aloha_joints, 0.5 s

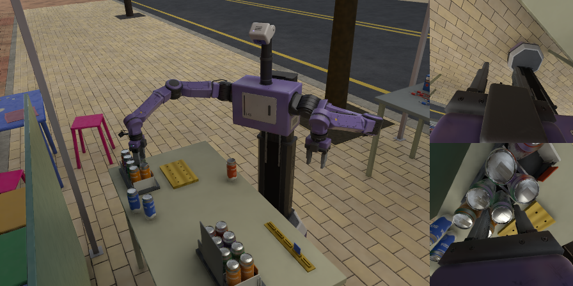R joints 108 49 56 62 82 95 47, 605 -434 138, 0 0 -100, -93 -37 0, 52. L joints 146 100 53 129 -30 -141 84, 351 390 227, 0 0 -100, -6 -100 0, 53. Torso joints 738. Base. Camera 1604 759 1057, -71 -51 -49, -55 83 -6
[2.555, 1.744, 0.916, 2.247, -0.522, -2.467, 1.470, 0.56, 1.887, 0.851, 0.982, 1.075, 1.426, 1.650, 0.822, 0.56, 0.738, 0.000, 0.000, 0.000]

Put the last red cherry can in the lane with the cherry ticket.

[2.555, 1.746, 0.918, 2.249, -0.519, -2.470, 1.472, 0.56, 2.003, 0.912, 0.972, 1.294, 1.375, 1.697, 0.952, 0.77, 0.738, 0.000, 0.000, 0.000]
